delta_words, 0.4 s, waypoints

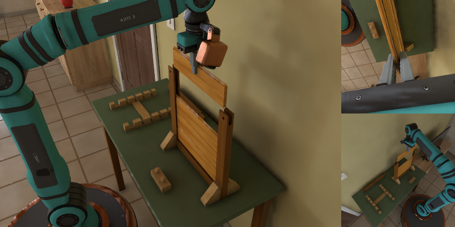R 58 448 825, 0 100 0, 89 0 46, 9. Base. Camera 1585, -3 60 80, 100 5 0

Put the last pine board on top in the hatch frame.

R right 1 down 68 close 9 B500500500
